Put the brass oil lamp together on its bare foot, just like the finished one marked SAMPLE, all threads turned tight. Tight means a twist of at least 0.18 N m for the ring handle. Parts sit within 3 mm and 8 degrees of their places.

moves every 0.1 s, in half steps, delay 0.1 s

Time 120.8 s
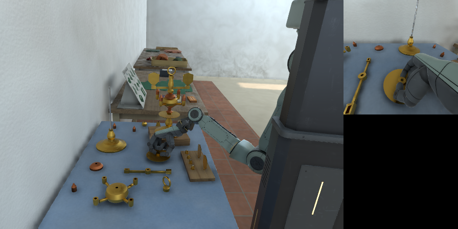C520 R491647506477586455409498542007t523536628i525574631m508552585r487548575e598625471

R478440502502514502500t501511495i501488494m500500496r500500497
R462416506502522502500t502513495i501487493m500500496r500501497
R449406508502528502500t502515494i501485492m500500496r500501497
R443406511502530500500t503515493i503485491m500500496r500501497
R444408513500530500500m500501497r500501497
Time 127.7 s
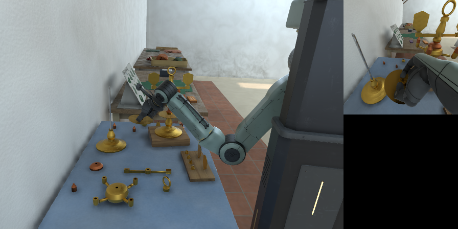C520 R465603519446583511516497599007t522538629i524574631m508553577r487551568e561611468

R452406514
R454406513500500502500
R454404515501500504500
R452406514
R442416516500502498500
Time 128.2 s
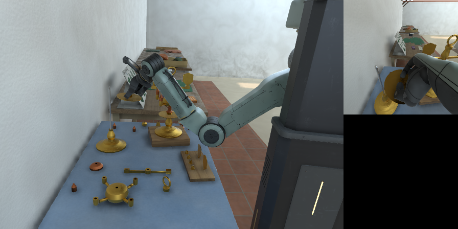C520 R451578523444582512517497598007t522538629i524574631m508554576r487552568e542594472

R431430520499500496500
R425456523499500494500
R427482523498500492500
R442498518498498492500
R461504510499498494500
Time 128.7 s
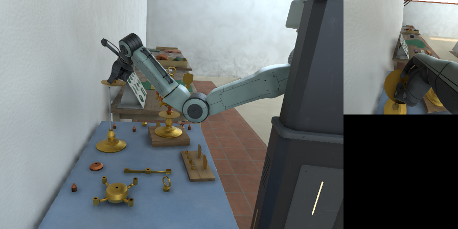C520 R432569529451586511517497599007t522538629i524574631m508554576r487552568e527573477

R482502504
hold
hold
hold
hold
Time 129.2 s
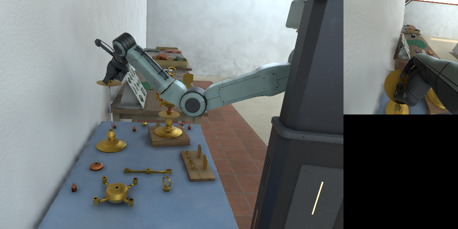C520 R429569529451587511517497599007t522538629i524574631m508554576r487552568e526570477

hold
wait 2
R502500500504500497500
R500504502505500497500
R500506500504500497500
R502506500
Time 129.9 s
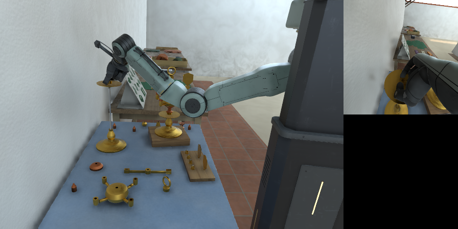C520 R429570530453587513516495598007t522538629i524574631m508554576r487552568e526571476

R504506499
R504506499t504517492
R502502500
hold
hold
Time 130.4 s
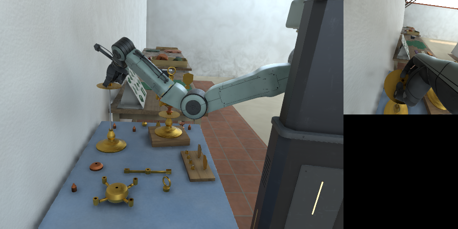C520 R429573530453587513516494598007t524538629i524574631m508554576r487552568e527572476

hold
hold
hold
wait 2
R504512499
R504534499
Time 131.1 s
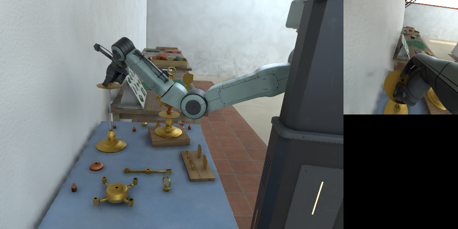C520 R429574530453587513517494598007t524538629i524574631m508554576r487552568e527573476

R502558500
R502572498
R502586498
R502596500
R502602500
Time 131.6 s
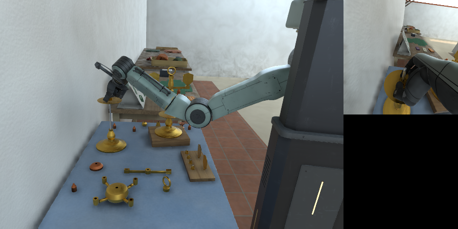C520 R429596530453587513516494598007t525538629i524574631m508554576r487552568e533583475

R502602500
R504596499
R504586499
R502562500
R502536498
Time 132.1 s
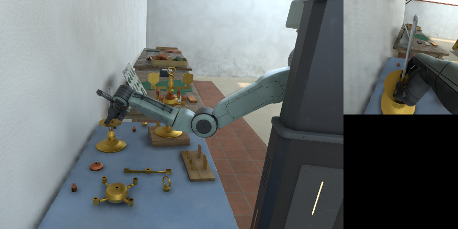C520 R429622530453587513516494598007t525538629i524574631m508554576r487552568e538590474

R502514498
hold
hold
hold
hold
R502498500t500512494i502488494
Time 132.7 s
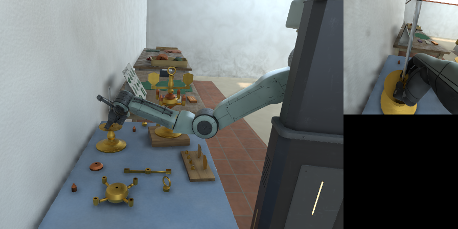C520 R429624530453587513516494598006t525538629i524574631m508554576r487552568e538590474

R502500500t500504498i501496498
R502500500t500499500i500501500
hold
Rt501499500i500501500
hold
Rt501497501i500503500
R502498500t500493501i499508499m500499504r500498503
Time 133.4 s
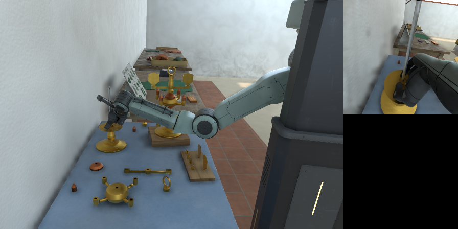C520 R429624530453587513516494598010t525536629i524576632m508554576r487552568e538590474

R502488500t499490501i499509499m500499507r500497507
R500476500t498494500i499506499m500500507r500497508
R500468500t498499499m500500507r500498507
R500466500m500500507r500499505
R500478500t499501499
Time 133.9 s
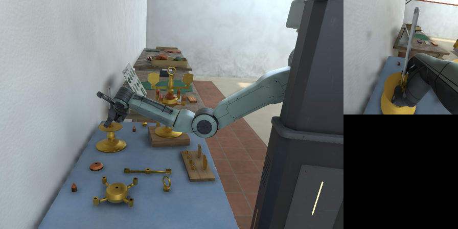C520 R430619530453587513516494598022t523528630i522585630m508553585r487548577e538589474

R500492500i500499500r500500502
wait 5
R500500500
hold
hold
hold
Rt500498504i499505507
R500500500t500487514i497517516
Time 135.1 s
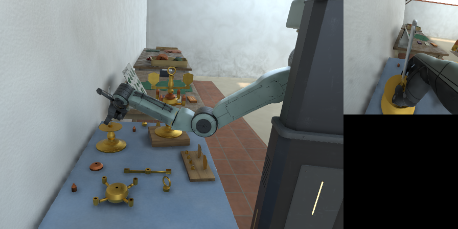C520 R430617530453587513516494598022t522528630i522585632m508553589r487548579e537589474

Rt501473519i497532518
Rt501468514i499530510
Rt498472505i501522501
Rt497485499i501510498
Rt497493499
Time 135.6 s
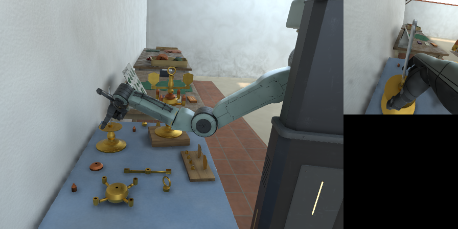C520 R429617530453587513516494598080t521490648i520624649m508553589r487548579e537589474

hold
hold
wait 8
R519486502500498498500t500507501i500490502
R536470509496494493500t500510501i500487502
R551450529494492489500t499512501i499485502
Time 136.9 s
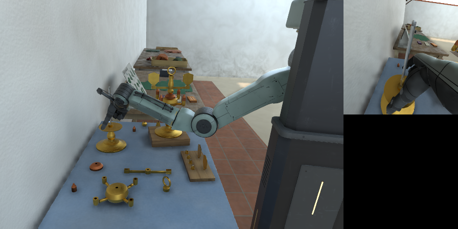C520 R432615530454588512515494599076t520491648i520620649m508553589r487548579e539591475

R557436548491490485500t499511500i499488500
R544428565490490482500t500511500i500489500
R528426578490490480500t500511500i500490500
R517424584492492479500t500511500i500490500
R515426585492492481500t500511500i500490500
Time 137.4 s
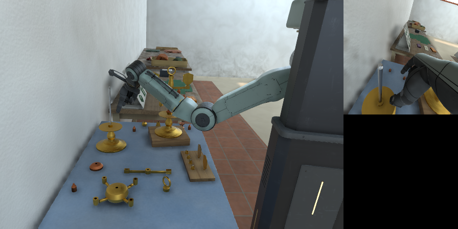C520 R444597546468595501506501600049t519509649i519600650m508553589r487548579e536581489

R523430583491492487500t500510500i500495500
R537438584493492493500t500503500i500496500
R555450581494490501500t500502500
R570460576495490507500i500497500
R583470569496490511500t501506499i501493499m500500498r500501498
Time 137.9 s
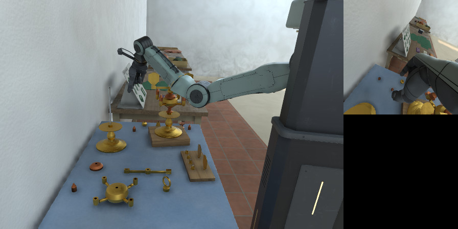C520 R454581568475596492497507600035t519518649i519592650m508553589r487548579e538570506

R590476561497490515500t500502500i500500499m499500501r500500501
R597484556499492516500i500502500r500500501
R600486551499492516500
R600494549499490515500
R596506552499490515500
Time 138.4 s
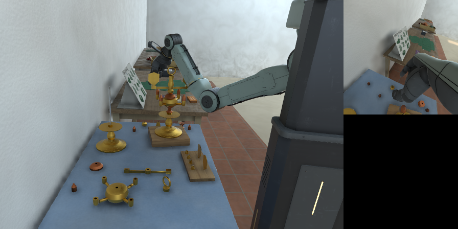C520 R479575584462592488488507599032t519521649i520592650m507553590r487548580e556582518

R585526558496488513500
R574546563496488511500
R562566563498488509500
R550580557497488507500
R549588539501490504500
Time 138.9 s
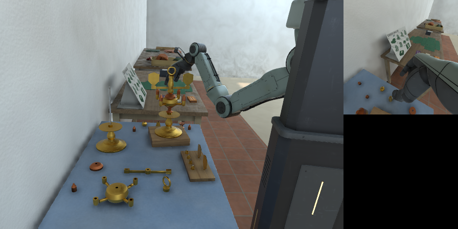C520 R500587600454587481475508597033t519521649i520592650m507553590r487548580e575590525

R551594520505492503500
R552594504507494503500
R553594491506496501500
R555594487506496501500
R555594487507496503500
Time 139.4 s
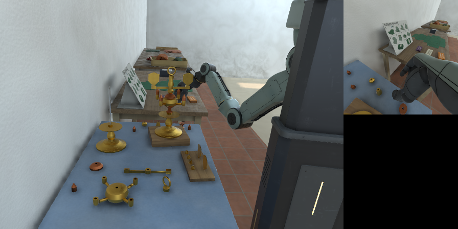C520 R514613603454587482468503595033t519521649i520592650m507553590r487548580e588604515

R553590489507496503500
R549582492507496503500
R538562494505498503500
R523540493
R512520498
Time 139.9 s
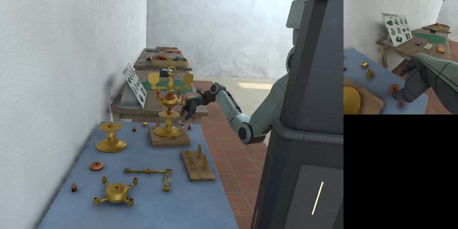C520 R526633601452586485465497594033t519521649i520592650m507553590r487548580e597613505

hold
hold
hold
R489510494t500504500i499497500
R477520488t500505500i499495500
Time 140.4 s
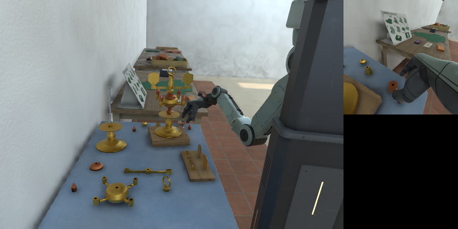C520 R526636600452586485465497594032t519521649i520591650m507553590r487548580e597614505

R477526488t500505500i500495500
R482526493502500500500t500505500i500495500
R489520496t500504500i500495500
R495512497t500504500i500495500
R498506498t500504500i500495500
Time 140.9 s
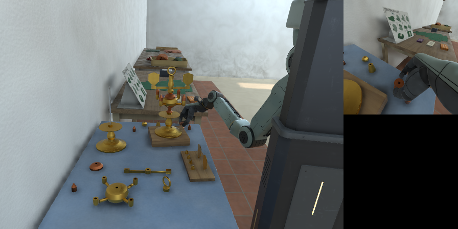C520 R522642598452587485465497594021t519528649i520585650m507553590r487548580e596614502

Rt500505500i501495500
Rt500505500i501495500
Rt500499500i501495500
Rt500504499i500496499m500500499r500500499
Rt501510497i501491497m500500497r500500497
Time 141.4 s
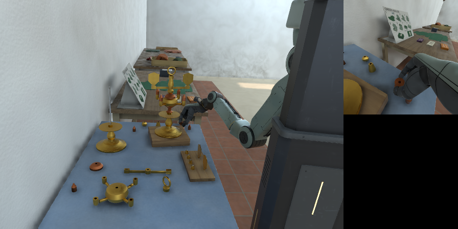C520 R522642598452587485465497594017t519530649i521580650m507553590r487548580e596614502

Rt501517496i501487496m501500496r500500496
Ri502486496m500500496
R500496500m500500496r500500496
R500484500m500500496
R496466501498498500500t502515496m500500496r500500497
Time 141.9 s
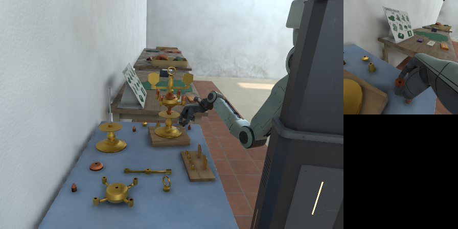C520 R522641598452587485465497594014t519533649i521580650m508553583r487548574e596614502

R482442502496494501500m500500496r500501497
R466420505494492501500
R456408505494488499500m500500497r500501497
R451406500493488497500m500500497r500501497
R450406494493488497500
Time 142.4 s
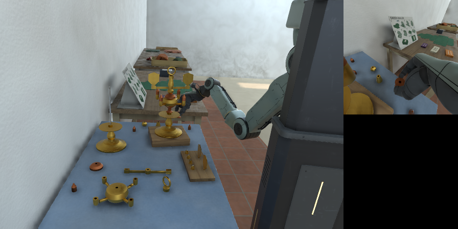C520 R513620598454586477458502591014t519533648i521580650m508553578r487550570e589606514

R451406489494488499500m500501498r500501498
R454406483496490501500
R454406477
R457406468500496502500
R460408463502498502500
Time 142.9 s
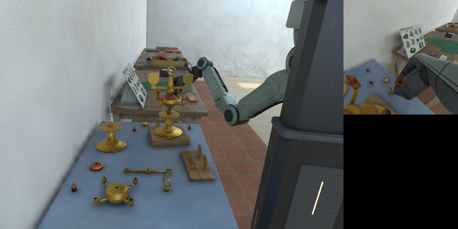C520 R500594592456585472451504587015t519533648i521580650m508554576r487551568e579595522

R455412458504500501500
R446420456504502501500
R433434452506502499500
R423446450
R416456450504498497500
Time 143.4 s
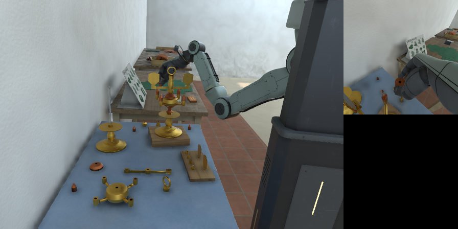C520 R483574580456586476452500588015t519533648i521580650m508554576r487551568e565587521

R414464450501494496500
R412470448497492496500
R413474444498490498500
R420478437498490500500
R427482429498492500500
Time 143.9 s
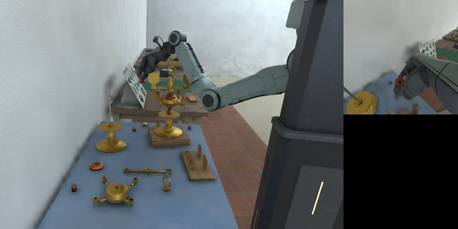C520 R460567564460587472446503584015t519533648i521580650m508554576r487551568e549577516

R431484422500494502500
R434484417503496504500
R436486417503498505500
R437486419505498505500
R440492424503498504500
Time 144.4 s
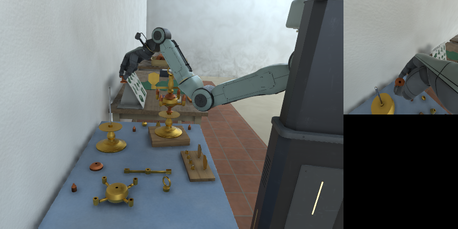C520 R441563542459587472443499582015t519533648i521580650m508554576r487551568e539574503

R446496433503498504500
R459502449503498504500
R472504465
R489502484
R499500496t503515496r500501500
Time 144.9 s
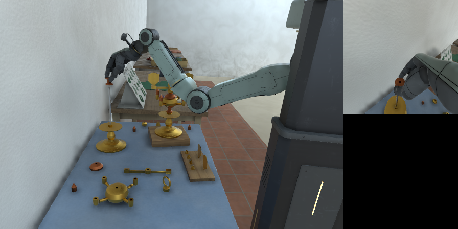C520 R431563530458587473442497581015t520533648i521580650m508554576r487551568e534574496

hold
hold
R502506500502500500500
R502512498502500498500
R500514498
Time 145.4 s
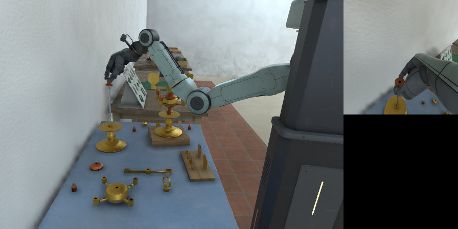C520 R431565530459587474442497581015t521533648i521580650m508554576r487552568e534575495

R500514498
R502520500
R502528500
R500542500
R500558500
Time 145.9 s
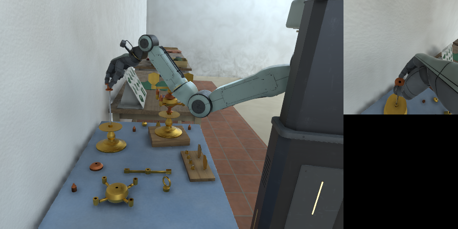C520 R431572530459587474442497581015t521533648i521580650m508554576r487552568e537579494

R500576500
R500594500
R500600500
R500600500
R500594500
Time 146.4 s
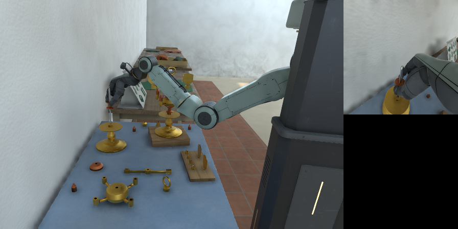C520 R431597530459587473441497581015t521533648i521580650m508554576r487552568e544591490

R500584500
R500560500
R502538500t501515496
R502516500
R500504500
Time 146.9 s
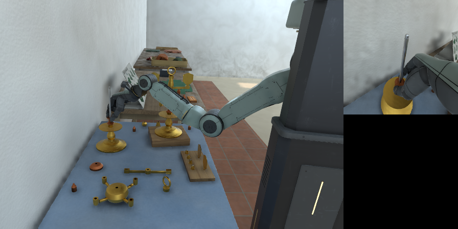C520 R431612530459587473442497581015t521533648i521580650m508554576r487552568e549596488

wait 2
R500500500t500511498i501489498
R500502500t500504499i500496499
Rt500499500i500501500
hold
Ri500501500
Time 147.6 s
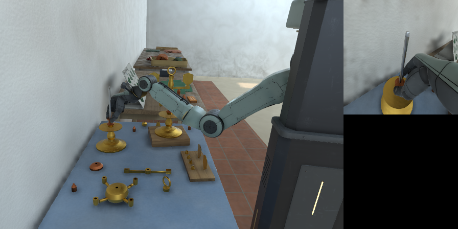C520 R431612530459587474442497581018t520531649i520581650m508554576r487552568e549596488

R504498501t501500500
R517488505502498500500t501497500i500503500
R536476507506494501500t500492500i500507500m500499504r500499503
R562470496507490503500t499489500i499512500m500498508r500499506
R581474478506486501500t499488500i499512500m500498509r500499506
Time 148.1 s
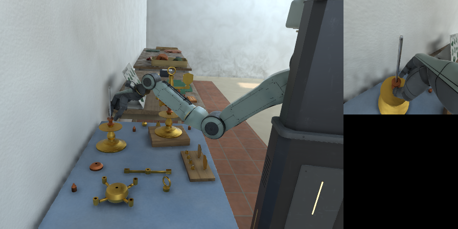C520 R439608530459588475439493579027t520524649i520589650m508553580r487551571e553600488

R575486448504480499500t499489500i499511500m500500507r500499507
R560502423504476497500t500489500i500510500m500501505r500499505
R538516407501472496500t500489500i500510500m500501504r500498505
R518524398499470496500t500489500i500511500
R508528396499468494500t500489500i500511500
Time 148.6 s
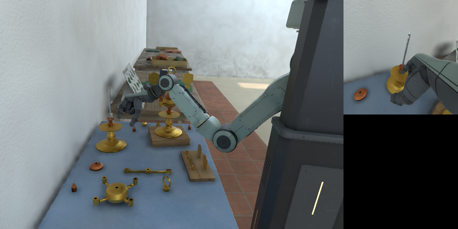C520 R453609509466589470423491563054t520507649i519606650m508553589r487548579e564610481

R503530395501468494500t500489500i500511500
R503528395501470496500t500492500i500506500
R505528395499470494500
R505528395501470494500
R503530395501470496500
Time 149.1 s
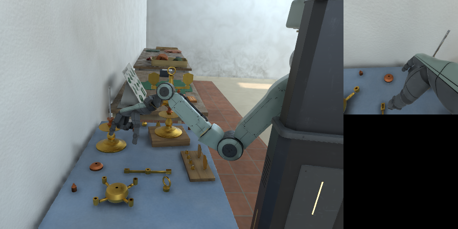C520 R455617480480591464408495539070t519496649i519616650m508553589r487548579e566613472

R504530397501470496500
R504528397501470496500
R506530397502472498500
R508532400500474498500
R509534413500476500500
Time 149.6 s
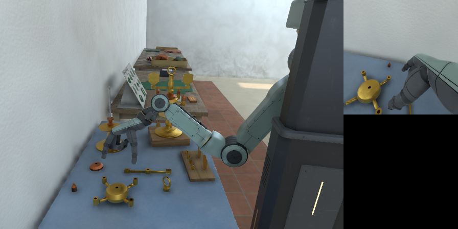C520 R457626452493592462401498512070t519495649i519616650m508553589r487548579e568615464

R510534427498478502500
R507528445498484502500
R507524464498490500500
R503512483498494500500
R501504496
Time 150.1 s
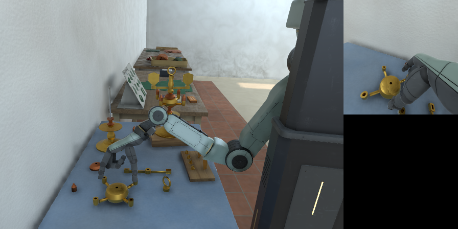C520 R459633438498592461400497499070t519495649i519616650m508553589r487548579e570616460

hold
hold
R501508494t500501500i500499500
R503520483t500504500i500496500
R503532477t500504500i500496500
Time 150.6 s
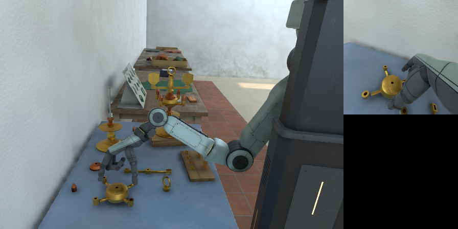C520 R460635437498592461400497498068t520497649i519615650m508553589r487548579e571617460

R501536475t500504500i500496500
R502532481t500504500i500496500
R502526489t500504500i500496500
R501518494t500504500i500496500
R499510496t500504500i500496500
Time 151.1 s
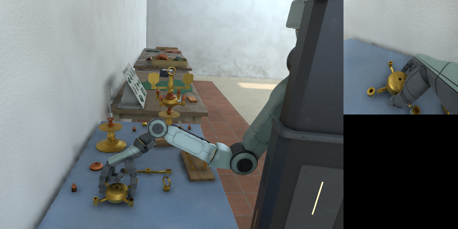C520 R460643432498592461400497498058t520504649i519608650m508553589r487548579e574618458

Rt500504500i500496500
Rt500504500i500496500
hold
Rt500514500i501486500m500500498r500501498
Rt501525499i502475499m500500496r500500496
Rt501528498i503472498
Rt502530497i503471497m500500496r500500497
Ri503471497m500500496r500500497
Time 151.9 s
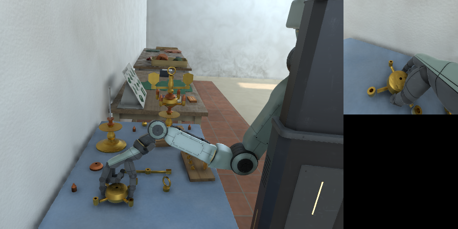C520 R460643432497592461400497499051t519508649i519603650m508553585r487548576e574618458

Rm500500496r500500497
Rm500500496r500500497
R500496500m500500496r500501497
R498482502500502500500
R498466511500506500500m500501497r500501497
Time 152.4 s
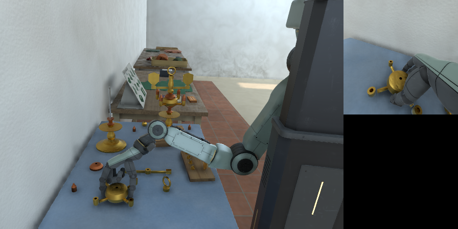C520 R460643432498592461400497499051t519509649i519603650m508553579r487549571e574618458

R493446534500518500500
R487434558500530500500
R483430567500536502500r500502498
R483432569500538500500
R483434569500538500500
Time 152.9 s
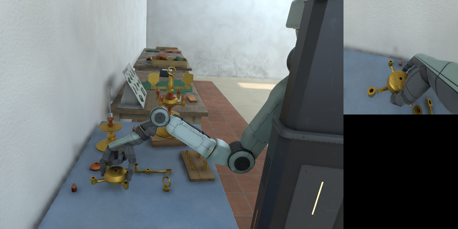C520 R456628445488592462403496523051t519509649i519603650m508554576r487551568e570616460

R483432569500536500500
R483432569500536500500
R481430569502538500500
R481432569502538500500
R481430569500538500500
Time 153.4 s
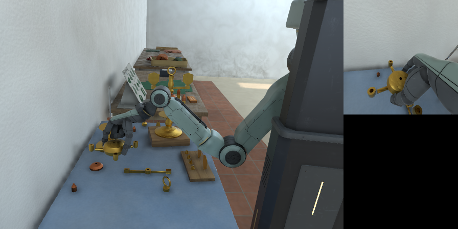C520 R451610464476592469417497555051t519509649i519603650m508554576r487552567e560611462

R483432569500538500500
R483430569502538500500
R483430569502536500500
R481430567502536500500
R481432569502538500500
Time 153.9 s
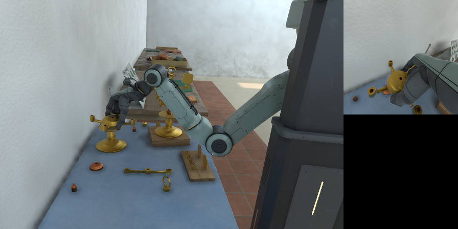C520 R445592483466592479441497581051t519509649i519603650m508554576r487552567e547600466

R481434569502538502500
R481432567502538502500
R481430567502538500500
R483428567502536500500
R482430565502536500500
